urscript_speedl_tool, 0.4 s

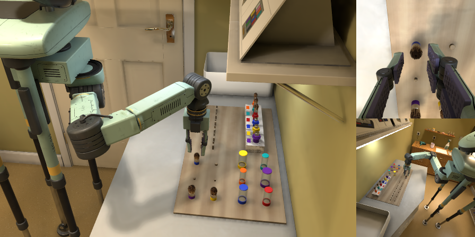R 43 787 946, 0 100 0, 99 0 -14, 34. Base. Camera 868, -2 57 82, 100 3 0

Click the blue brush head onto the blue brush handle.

speedl(in_tool([0.000, 0.000, 0.100, 0.00, 0.00, 0.00]), a=5)
rq_move(182)
set_base([0.000, 0.000, 0.000])
